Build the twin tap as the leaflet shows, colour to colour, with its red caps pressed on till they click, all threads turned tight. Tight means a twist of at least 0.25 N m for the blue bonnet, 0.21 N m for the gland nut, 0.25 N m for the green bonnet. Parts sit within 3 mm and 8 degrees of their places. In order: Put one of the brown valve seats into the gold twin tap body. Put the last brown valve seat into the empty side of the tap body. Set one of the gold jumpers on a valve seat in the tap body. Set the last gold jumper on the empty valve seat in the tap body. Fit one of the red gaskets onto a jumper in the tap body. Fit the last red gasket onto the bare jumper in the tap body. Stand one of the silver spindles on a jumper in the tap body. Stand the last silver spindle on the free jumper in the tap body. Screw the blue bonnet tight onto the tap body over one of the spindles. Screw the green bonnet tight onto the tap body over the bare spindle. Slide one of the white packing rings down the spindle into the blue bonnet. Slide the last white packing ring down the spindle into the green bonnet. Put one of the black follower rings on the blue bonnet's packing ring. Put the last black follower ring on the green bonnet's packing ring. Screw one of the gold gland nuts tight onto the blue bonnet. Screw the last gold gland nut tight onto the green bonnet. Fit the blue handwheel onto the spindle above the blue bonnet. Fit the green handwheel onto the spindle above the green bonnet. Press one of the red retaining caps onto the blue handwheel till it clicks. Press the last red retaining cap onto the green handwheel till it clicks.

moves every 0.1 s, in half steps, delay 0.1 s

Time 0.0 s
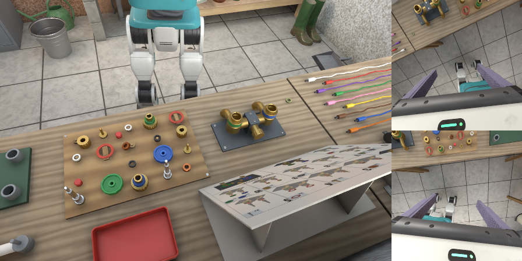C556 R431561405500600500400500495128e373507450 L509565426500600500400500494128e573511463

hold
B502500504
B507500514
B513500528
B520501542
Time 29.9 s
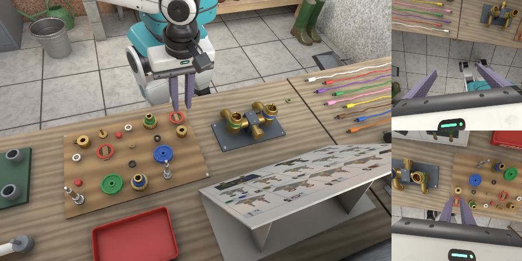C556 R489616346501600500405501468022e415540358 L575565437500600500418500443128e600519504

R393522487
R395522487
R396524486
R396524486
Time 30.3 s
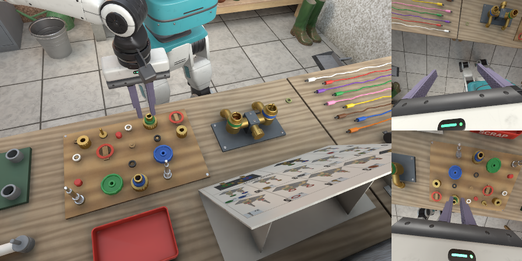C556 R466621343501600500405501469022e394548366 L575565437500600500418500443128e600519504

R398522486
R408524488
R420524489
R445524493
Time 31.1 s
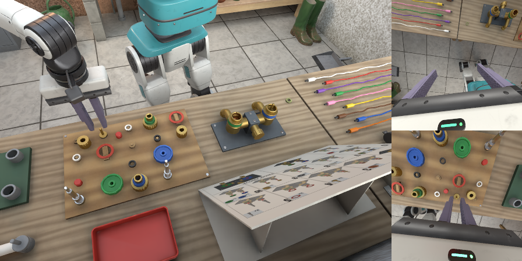C556 R436630339501600500405501469022e375563383 L575565437500600500418500443128e600519504

R500500500
R500502500
R500510500
R502518501
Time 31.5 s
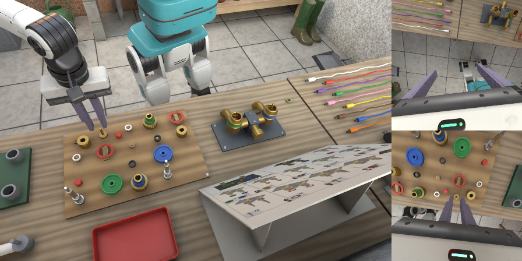C556 R436630339500600500405500468022e375563382 L575565437500600500418500443128e600519504

R503524499
R501524498
R500520500
R500514500
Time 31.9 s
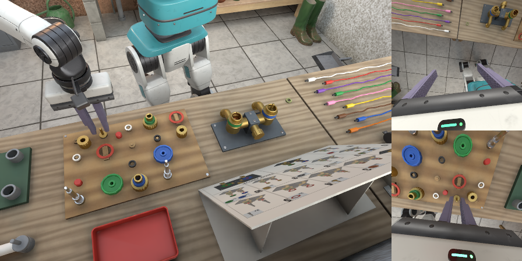C556 R437635339500600500405500468022e375563382 L575565437500600500418500443128e600519504

R500506500
hold
hold
R500500500500500500478
hold
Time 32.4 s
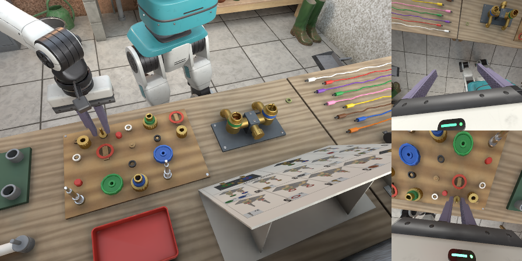C556 R437637339500600500405500468022e375563382 L575565437500600500418500443128e600519504

hold
hold
hold
hold
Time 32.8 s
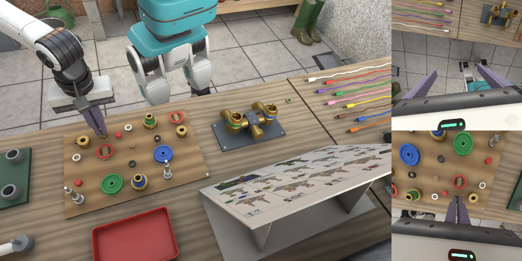C556 R437637339500600500405500468005e375563382 L575565437500600500418500443128e600519504

R503492499
R508476501
R523464503
R546458504
R569456505
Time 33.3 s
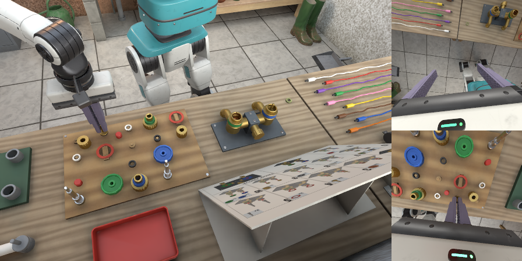C556 R439633340500600500405500469005e376562381 L574565437500600500418500443128e600519504

R588460508
R596466509
R598470508e572450450
R600474508
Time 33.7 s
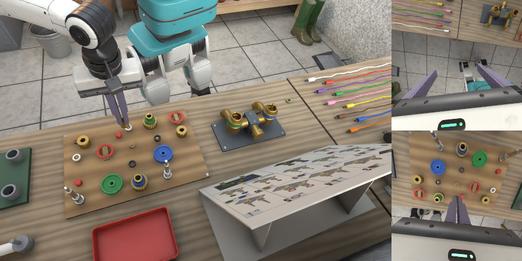C556 R456624341499600500405499468005e388554370 L575565437500600500418500443128e600519504

R600474508
R600476508
R601476507
R601478507
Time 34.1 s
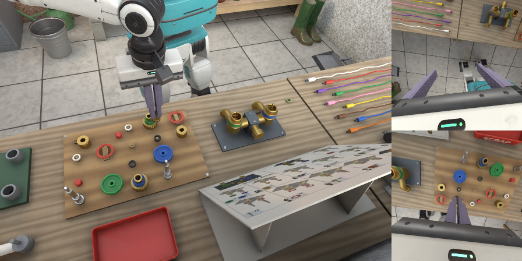C556 R478618343499600500405499468005e406544360 L575565437500600500418500443128e600519504

R601478507
R598478508e593474490
R598476508
R598474508
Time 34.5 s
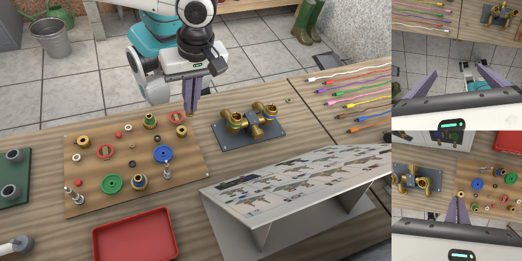C556 R500613344499600500405499468005e427539356 L575565437500600500418500443128e600519504

R598478508
R590482507
R576490505
R555498503
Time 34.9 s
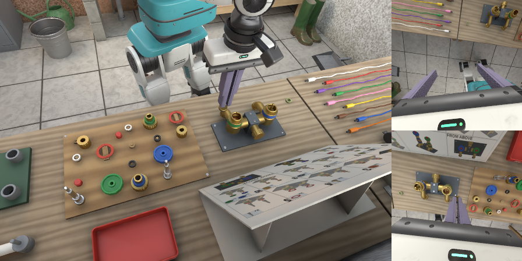C556 R521609346499600500405499468005e448537357 L575565437500600500418500443128e600519504

R533506503
R517508500
hold
hold
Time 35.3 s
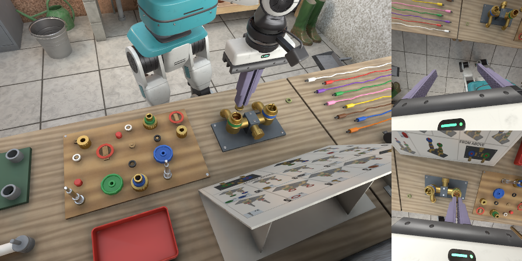C556 R530609346500600500405500468005e456538358 L575565437500600500418500443128e600519504

hold
hold
R500512500
R500524500
R500532500
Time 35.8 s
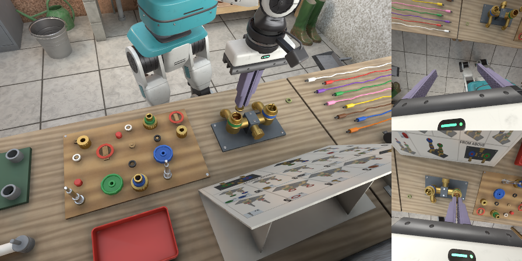C556 R530610346500600500405500468005e456538358 L575565437500600500418500443128e600519504

R500530500e499506497
R497524501
R499518502
R500520500
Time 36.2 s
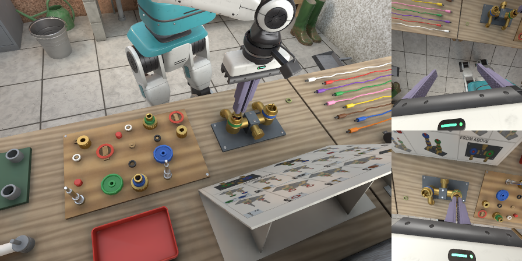C556 R530616346500600500405500468005e456540357 L575565437500600500418500443128e600519504

R501522498
R500520500
R500516500
R500510500
